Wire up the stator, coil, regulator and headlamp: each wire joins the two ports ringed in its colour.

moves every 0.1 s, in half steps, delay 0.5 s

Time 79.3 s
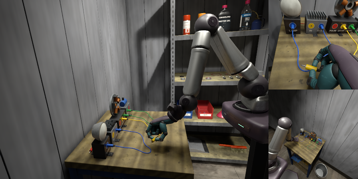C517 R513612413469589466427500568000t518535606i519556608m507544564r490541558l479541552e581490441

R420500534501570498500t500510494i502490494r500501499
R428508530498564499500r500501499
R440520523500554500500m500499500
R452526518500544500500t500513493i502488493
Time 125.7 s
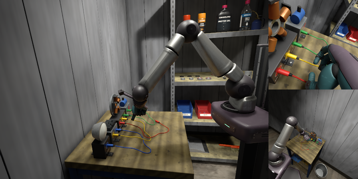C517 R495607464471595509530500595012t517528606i518566607m506543574r490540566l479540559e561494442

R581540530506522510500
R552548521506522510500
R532552513506522510500
R515544506506518508500
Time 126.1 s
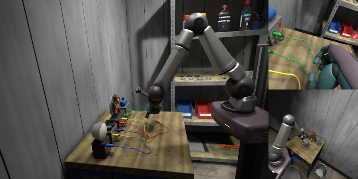C517 R516609472467593514539500592012t517528606i518566607m506543574r490540566l479539560e569488442

R505532504505512505500
R502518501503506503500
hold
hold
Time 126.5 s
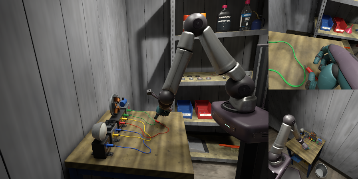C517 R528616477464591521550500587012t517528606i518566608m506543574r490540566l479539560e569488442

hold
R496508505498500499500
R492516508
R492522508498502499500
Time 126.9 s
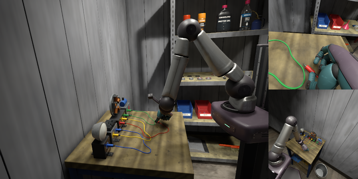C517 R529621478462589526556499583012t517528606i518566608m506543574r490540566l479539560e562493442

R497522503t500502500i500499500
R499516502t500505499i500495498m500500499r500500499l500500499
R502512501t500504500i500496500m500500501r499500500l500501500
R502508501t500503501i500496501
R502506501i500497501
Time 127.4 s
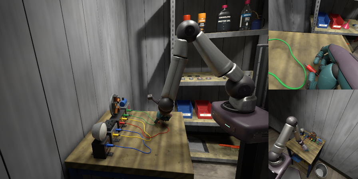C517 R528623478463589525556500583012t517528606i518566608m506543574r490540566l479539560e561494442

Rt500501501i501496501
R502506501t500502500i501495500
Rt499503500i500498500
R502504501t500504498i500496498m500501499r501500499l501500499
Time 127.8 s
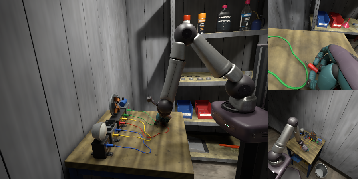C517 R528626479463589525557500582006t518532606i518563607m506543574r490540566l478539559e558497443

R505502497t501512493i502489493m500500497r501500497l501500498
R512500493t502519489i504482488l501500497
R523494485t502518489m500500497r500500497
R531492479t503518490i504482488m500500497r500500497l500500498
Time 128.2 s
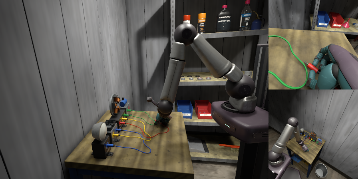C517 R528626479463589526557500582003t518533606i519559608m506543575r490540566l478540560e558497443

R525488484t502515493i503485492m500500497l500500498
R515486492t502510496i502489495m500500497r500500497l500500498
R500474506500498500500t502507497i502491496m500500497l500501498
R489460518500494500500m500500497r499500497l500501498
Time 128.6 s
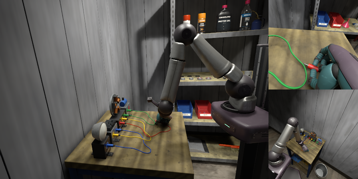C517 R529626478463589525557500582000t517536604i519557606m506543572r491540563l479540557e558497443

R474444536500490500500m500500497l500501498
R465436546500486500500m500500497r500501497l500501498
R470450542
hold
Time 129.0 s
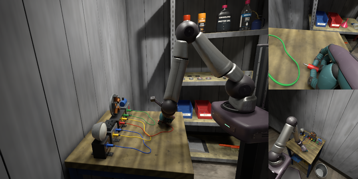C517 R532624476463589525556500583000t517536605i518557607m507543568r491540560l479540555e560495441

Rm500501499r500501499l500501499
hold
hold
Rm500501499r499501500
